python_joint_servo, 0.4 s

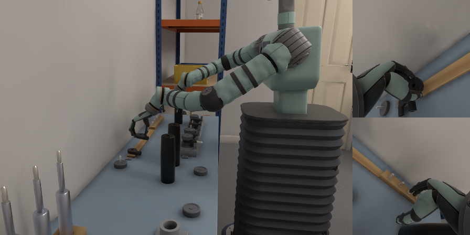R joints 52 61 -64 96 55 -67 88, 546 -281 94, -1 1 -100, 99 -15 -1, 63, tips 12 2 105, 18 77 106, 3 77 105. L joints 55 15 -47 61 37 -81 86, 618 78 65, 1 0 -100, -98 -21 -1, 32, tips 13 -16 105, 19 -61 105, 3 -61 106. Torso joints 286. Base. Camera 283 1220 451, 14 -96 -25, -99 -15 1
right.servo_j([0.903, 1.056, -1.124, 1.680, 0.952, -1.162, 1.536])
right.gripper.move(0.063)
right.move_thumb(0.012, 0.002, 0.105)
right.move_index(0.018, 0.077, 0.106)
right.move_middle(0.003, 0.077, 0.105)
left.servo_j([0.964, 0.262, -0.815, 1.067, 0.637, -1.420, 1.507])
left.gripper.move(0.032)
left.move_thumb(0.013, -0.016, 0.105)
left.move_index(0.019, -0.061, 0.105)
left.move_middle(0.003, -0.061, 0.106)
torso.move(0.286)
base.move(0.000, 0.000, 0.000)

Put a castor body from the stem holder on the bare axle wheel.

right.servo_j([1.001, 0.839, -1.060, 1.199, 1.012, -1.406, 1.849])
right.gripper.move(0.062)
right.move_thumb(0.012, 0.001, 0.105)
left.servo_j([0.865, 0.194, -0.748, 1.424, 0.687, -1.864, 1.715])
left.gripper.move(0.019)
left.move_thumb(0.014, -0.025, 0.104)
left.move_index(0.018, -0.054, 0.104)
left.move_middle(0.004, -0.056, 0.105)
